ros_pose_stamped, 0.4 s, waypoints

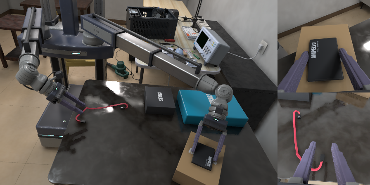R 633 226 84, 0 78 -62, 100 0 0, 34. L 818 713 84, 72 -32 -62, -40 -92 0, 69. Camera 1250 420 674, -79 5 -61, -1 100 10
right_pose: {position: {x: 0.6332, y: 0.2255, z: 0.0839}, orientation: {x: -0.636, y: -0.637, z: -0.308, w: 0.307}}
right_gripper: {position: 0.0343}
left_pose: {position: {x: 0.8184, y: 0.7130, z: 0.0839}, orientation: {x: 0.881, y: -0.184, z: 0.427, w: 0.091}}
left_gripper: {position: 0.0688}

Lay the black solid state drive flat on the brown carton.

right_pose: {position: {x: 0.6333, y: 0.2257, z: 0.0835}, orientation: {x: -0.636, y: -0.637, z: -0.310, w: 0.307}}
left_pose: {position: {x: 0.8186, y: 0.7126, z: 0.0848}, orientation: {x: 0.879, y: -0.187, z: 0.430, w: 0.088}}
left_gripper: {position: 0.0798}
